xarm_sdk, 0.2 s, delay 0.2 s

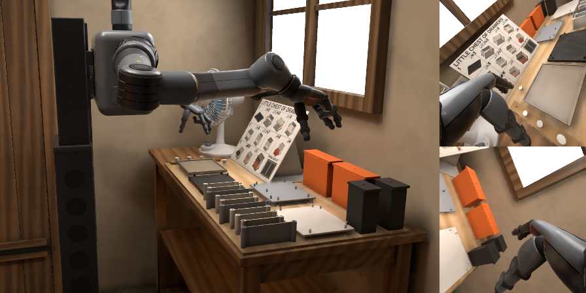R 521 -426 1039, 32 -33 -89, 90 39 18, 96, tips 17 -13 122, 29 106 123, 6 107 125, -13 40 67. L 381 398 898, 1 -2 -100, -87 49 -2, 96, tips 17 13 122, 29 -106 123, 6 -107 125, -13 -40 67. Base. Camera -106 -1544 1262, 29 93 -21, 96 -29 1
right.set_servo_cartesian([521.3, -426.2, 1039.5, 168.5, 25.2, 108.3])
right.set_gripper_position(850)
right.move_thumb(16.9, -12.9, 121.9)
right.move_index(29.1, 106.0, 123.5)
right.move_middle(5.6, 107.1, 124.6)
right.move_ring(-13.1, 40.0, 67.1)
left.set_servo_cartesian([381.1, 398.2, 898.4, -178.9, -0.5, -119.1])
left.set_gripper_position(850)
left.move_thumb(16.9, 12.9, 121.9)
left.move_index(29.1, -106.0, 123.5)
left.move_middle(5.6, -106.9, 124.6)
left.move_ring(-13.1, -40.1, 66.9)
base.move(0.0, 0.0, 0.0)

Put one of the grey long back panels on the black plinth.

right.set_servo_cartesian([428.9, -487.8, 1013.4, 180.9, 15.7, 113.6])
right.move_thumb(16.8, -12.7, 121.9)
right.move_index(29.1, 105.9, 123.5)
right.move_middle(5.6, 107.0, 124.6)
right.move_ring(-13.0, 40.0, 67.6)
left.set_servo_cartesian([381.0, 398.3, 898.6, -178.9, -0.5, -119.1])
left.move_thumb(16.8, 12.6, 122.0)
left.move_ring(-12.9, -40.2, 66.8)
